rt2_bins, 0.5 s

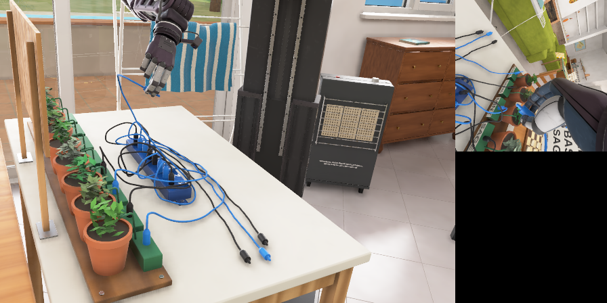R 423 -221 256, 21 -37 -91, 87 49 0, 9, tips 14 29 103, 19 51 104, 5 50 104, -9 36 47, -18 35 42. Base. Camera 1297 171 536, -89 -21 -40, -27 96 9

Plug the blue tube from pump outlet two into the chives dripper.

0 129 128 128 128 128 129 255 128 128 128 128 128 128 128 128 128 128 128 128 128 128 128 128 128 128
